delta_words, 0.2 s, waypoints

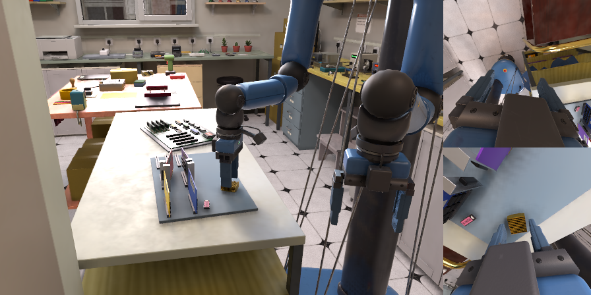R 22 433 871, 1 100 0, 32 0 95, 50. L 253 343 526, -1 100 -1, -98 -1 21, 94. Base. Camera 477, 0 37 93, 100 0 0

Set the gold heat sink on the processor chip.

R down 11 L right 0 B500500500
